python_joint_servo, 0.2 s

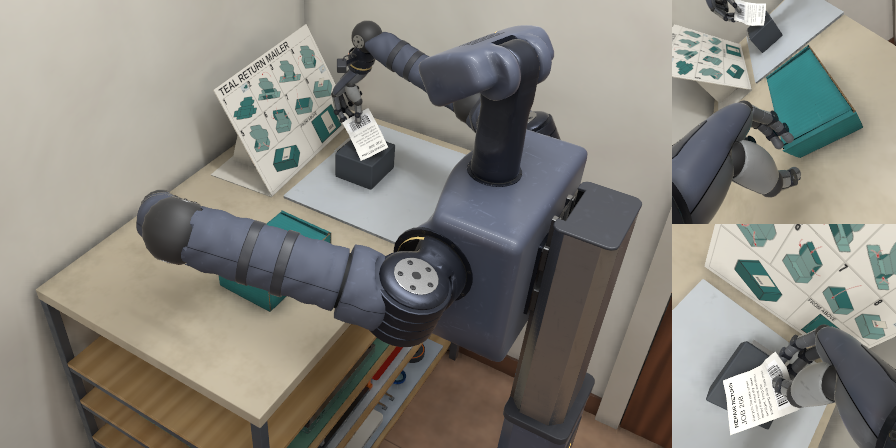R joints 60 49 -35 58 57 -91 -5, 591 -495 982, -41 -1 -91, 91 0 -41, 1, tips 16 43 123, 23 69 125, 5 49 125, -10 42 57, -22 41 52. L joints 105 23 -135 77 -18 38 101, 574 72 950, 0 -2 -100, -5 100 -2, 31, tips 14 -24 125, 24 -70 125, 6 -70 125, -10 -40 66, -21 -39 60. Torso joints 739. Base. Camera -250 897 1980, 42 -65 -64, -84 -54 0
right.servo_j([1.045, 0.855, -0.617, 1.008, 1.001, -1.581, -0.090])
right.gripper.move(0.001)
right.move_thumb(0.016, 0.043, 0.123)
right.move_index(0.023, 0.069, 0.125)
right.move_middle(0.005, 0.049, 0.125)
right.move_ring(-0.010, 0.042, 0.057)
right.move_little(-0.022, 0.041, 0.052)
left.servo_j([1.828, 0.400, -2.356, 1.346, -0.312, 0.670, 1.767])
left.gripper.move(0.031)
left.move_thumb(0.014, -0.024, 0.125)
left.move_index(0.024, -0.070, 0.125)
left.move_middle(0.006, -0.070, 0.125)
left.move_ring(-0.010, -0.040, 0.066)
left.move_little(-0.021, -0.039, 0.060)
torso.move(0.739)
base.move(0.000, 0.000, 0.000)

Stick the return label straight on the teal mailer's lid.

right.servo_j([1.092, 0.902, -0.632, 1.076, 1.042, -1.660, -0.057])
right.gripper.move(0.000)
right.move_thumb(0.015, 0.051, 0.120)
right.move_index(0.023, 0.067, 0.124)
right.move_middle(0.005, 0.042, 0.121)
right.move_little(-0.021, 0.041, 0.052)
left.servo_j([1.829, 0.400, -2.356, 1.346, -0.313, 0.670, 1.768])
left.move_thumb(0.015, -0.024, 0.125)
